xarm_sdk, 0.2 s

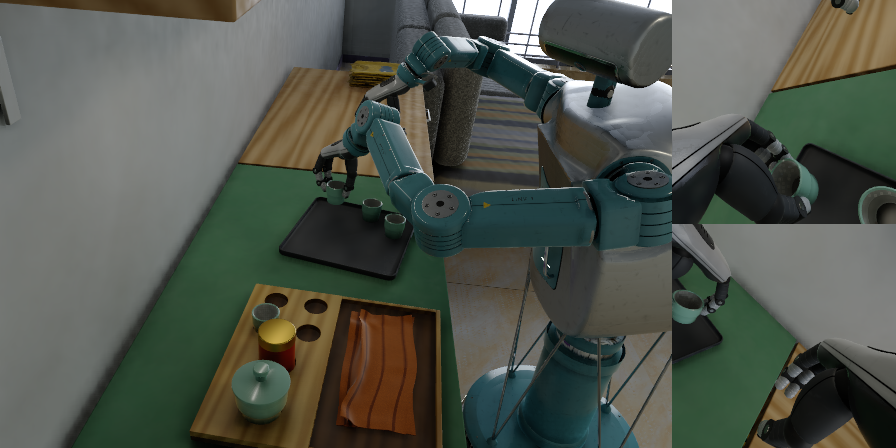R 530 -281 151, 0 0 -100, 100 0 0, 39, tips 15 20 125, 21 74 125, 4 74 125. L 610 -89 79, 0 0 -100, -81 58 0, 36, tips 15 -19 124, 22 -70 125, 4 -70 125. Base. Camera 539 1007 659, 5 -85 -52, -99 -10 6
right.set_servo_cartesian([530.3, -280.8, 150.8, 179.9, 0.1, 89.9])
right.set_gripper_position(347)
right.move_thumb(15.1, 19.8, 124.5)
right.move_index(21.1, 73.9, 125.2)
right.move_middle(4.1, 74.2, 125.3)
left.set_servo_cartesian([610.1, -89.3, 79.3, -179.9, 0.0, -125.8])
left.set_gripper_position(316)
left.move_thumb(15.2, -19.2, 124.4)
left.move_index(21.9, -70.1, 125.5)
left.move_middle(3.6, -69.5, 124.9)
base.move(0.0, 0.0, 0.0)

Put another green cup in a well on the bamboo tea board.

right.set_servo_cartesian([530.7, -280.1, 150.9, 179.9, 0.1, 89.8])
right.set_gripper_position(345)
right.move_thumb(15.2, 19.6, 124.6)
right.move_index(21.1, 73.1, 125.1)
right.move_middle(4.1, 74.3, 125.2)
left.set_servo_cartesian([619.9, -42.4, 91.9, -180.0, -0.1, -125.5])
left.set_gripper_position(187)
left.move_thumb(17.1, -42.2, 118.9)
left.move_index(20.9, -55.1, 121.5)
left.move_middle(3.9, -64.2, 123.3)
base.move(-0.1, 0.2, 0.0)
